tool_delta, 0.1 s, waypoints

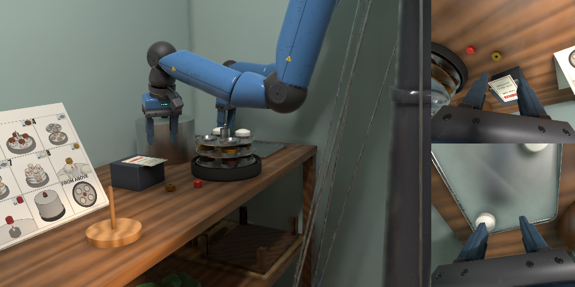R 28 312 1702, -12 99 8, -58 -1 -81, 57. L -153 235 1135, -10 96 26, -94 0 -34, 52. Base. Camera 398, -1 22 98, 100 4 0

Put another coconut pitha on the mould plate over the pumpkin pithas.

R480466517501497501500 L500499500500499500500 B500500500
